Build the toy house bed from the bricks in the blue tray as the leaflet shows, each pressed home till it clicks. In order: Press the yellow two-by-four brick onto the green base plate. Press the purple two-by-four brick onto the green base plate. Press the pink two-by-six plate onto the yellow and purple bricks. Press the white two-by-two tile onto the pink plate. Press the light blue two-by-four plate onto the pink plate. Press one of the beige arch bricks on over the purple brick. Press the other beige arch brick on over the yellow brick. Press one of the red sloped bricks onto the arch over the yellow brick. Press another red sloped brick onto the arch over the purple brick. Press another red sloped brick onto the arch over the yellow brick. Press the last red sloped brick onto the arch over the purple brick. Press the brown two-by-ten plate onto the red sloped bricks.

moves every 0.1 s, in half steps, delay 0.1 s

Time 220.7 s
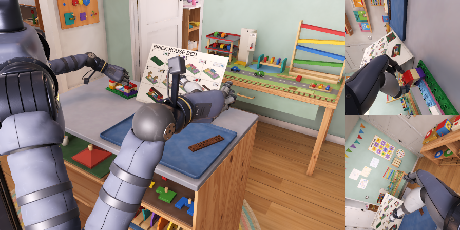C528 R519560406500497600598519501096t515488623i521606624m504606625r487607622l472604602e458622327 L443641601552565555427500569020t515478624i515429626m507455562r490457556l478458551e350603534

L500478500m499502508r500502507l501502506
Lm499500506r500500504l501501503
Lm500500505r500500504l500500502
Lr500500502l500500502
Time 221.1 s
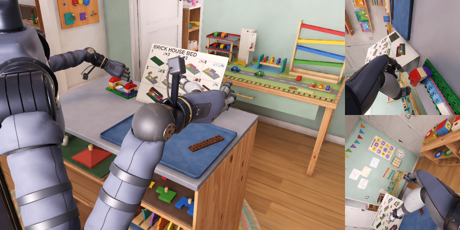C528 R519560406500497600598519501096t515488623i521606624m504606625r487607622l472604602e457622327 L443636601552565555427500569028t515483624i515423626m506457571r490459562l479461556e349601535

hold
Lt500503501i500496501r500501501
Lt500512502i500486501r500501501
Lt500521501i500477500r500501501
Lt500524498i500477497r500500501l501500501
